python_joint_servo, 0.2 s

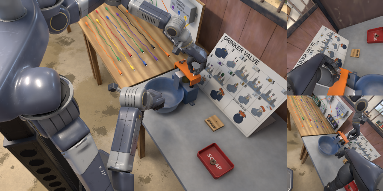R joints 59 50 -95 128 42 -75 20, 361 -70 233, 0 0 -100, 72 70 0, 96, tips 16 -12 123, 24 105 124, 6 106 126, -10 40 66, -21 40 59. L joints 31 84 -103 71 78 -40 15, 628 106 210, 0 1 -100, -86 51 0, 4, tips 15 -36 124, 25 -55 125, 6 -53 125, -10 -43 56, -22 -42 51. Torso joints 719. Base. Camera 215 -581 978, 15 61 -78, 97 -25 -1
right.servo_j([1.025, 0.877, -1.662, 2.232, 0.731, -1.306, 0.349])
right.gripper.move(0.096)
right.move_thumb(0.016, -0.012, 0.123)
right.move_index(0.024, 0.105, 0.124)
right.move_middle(0.006, 0.106, 0.126)
right.move_ring(-0.010, 0.040, 0.066)
right.move_little(-0.021, 0.040, 0.059)
left.servo_j([0.539, 1.459, -1.790, 1.231, 1.366, -0.696, 0.266])
left.gripper.move(0.004)
left.move_thumb(0.015, -0.036, 0.124)
left.move_index(0.025, -0.055, 0.125)
left.move_middle(0.006, -0.053, 0.125)
left.move_ring(-0.010, -0.043, 0.056)
left.move_little(-0.022, -0.042, 0.051)
torso.move(0.719)
base.move(0.000, 0.000, 0.000)

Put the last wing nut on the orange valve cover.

right.move_thumb(0.015, -0.012, 0.124)
right.move_ring(-0.010, 0.040, 0.065)
left.servo_j([0.539, 1.458, -1.793, 1.237, 1.359, -0.695, 0.276])
left.gripper.move(0.000)
left.move_thumb(0.017, -0.051, 0.118)
left.move_index(0.022, -0.045, 0.121)
left.move_middle(0.006, -0.049, 0.123)
left.move_little(-0.021, -0.041, 0.051)
base.move(0.000, 0.000, -0.001)
